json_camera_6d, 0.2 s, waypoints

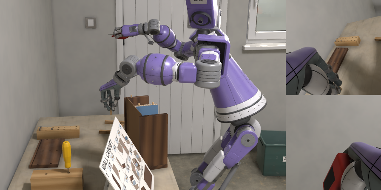R -132 -339 2259, -56 11 82, -83 1 -56, 33, tips -4 21 121, 21 65 124, 3 74 126, -16 67 122. L -129 51 1601, -3 95 31, 82 20 -54, 0, tips 15 -39 124, 24 -50 126, 6 -53 125, -10 -41 61. Base. Camera 791, -1 -96 -29
{"right": {"position": [-0.132, -0.339, 2.259], "rotation": [0.067, 0.994, -0.088, -0.827, 0.006, -0.562], "gripper": 0.033, "thumb": [-0.004, 0.021, 0.121], "index": [0.021, 0.065, 0.124], "middle": [0.003, 0.074, 0.126], "ring": [-0.016, 0.067, 0.122]}, "left": {"position": [-0.129, 0.051, 1.601], "rotation": [0.571, -0.240, 0.785, 0.821, 0.199, -0.535], "gripper": 0.000, "thumb": [0.015, -0.039, 0.124], "index": [0.024, -0.050, 0.126], "middle": [0.006, -0.053, 0.125], "ring": [-0.010, -0.041, 0.061]}, "base": [0.000, 0.000, 0.000]}

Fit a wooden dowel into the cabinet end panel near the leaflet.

{"right": {"position": [-0.131, -0.339, 2.258], "rotation": [0.070, 0.994, -0.087, -0.826, 0.009, -0.564], "gripper": 0.018, "thumb": [0.011, 0.069, 0.101], "index": [0.020, 0.040, 0.113], "middle": [0.005, 0.056, 0.120], "ring": [-0.014, 0.062, 0.121]}, "left": {"position": [-0.087, 0.025, 1.588], "rotation": [0.577, -0.246, 0.778, 0.816, 0.195, -0.544], "gripper": 0.000, "thumb": [0.015, -0.043, 0.123], "index": [0.023, -0.049, 0.125], "middle": [0.007, -0.051, 0.124], "ring": [-0.010, -0.041, 0.061]}, "base": [0.001, 0.000, 0.000]}
